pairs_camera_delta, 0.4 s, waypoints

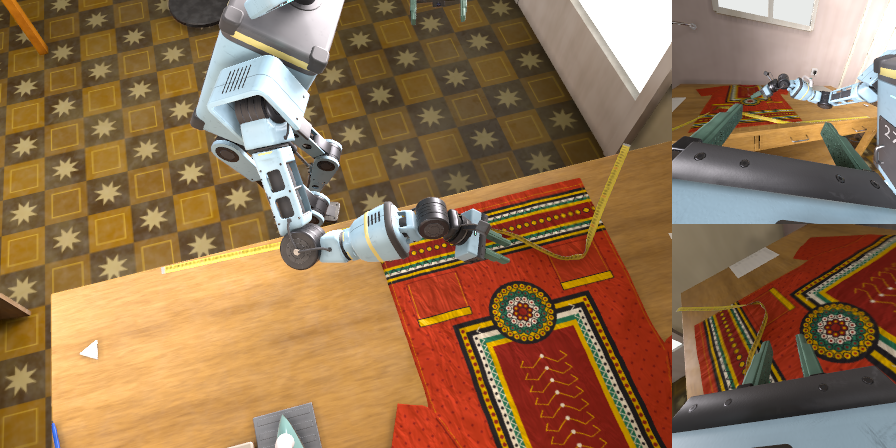R 390 63 1322, 86 36 36, -20 89 -42, 34. L 255 -518 1424, -8 91 -40, -98 0 20, 110. Camera 1319, -6 -47 -88

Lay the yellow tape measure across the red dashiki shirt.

R: position x=-142 y=-29 z=+1 rotation rx=+1.2 ry=+2.2 rz=+9.5 | L: position x=+0 y=+0 z=+0
